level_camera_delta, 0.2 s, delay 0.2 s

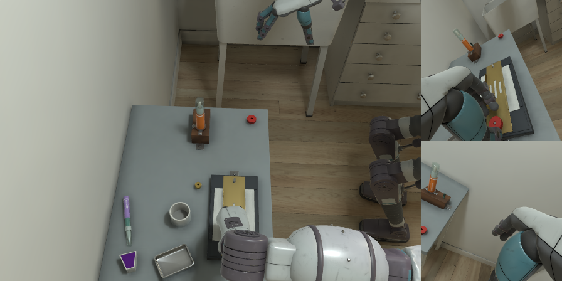R 218 877 1009, 0 100 0, -98 0 20, 119, tips 21 -14 152, 30 130 154, 6 130 155. L 55 1003 424, -1 100 0, 22 1 -98, 30, tips 21 -33 153, 34 -83 154, 9 -84 154. Base. Camera 1054, 0 81 59, 100 0 0

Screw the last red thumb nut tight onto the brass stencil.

R500500500 L512479570500488500511t500505500i500494500m500495500 B500500500
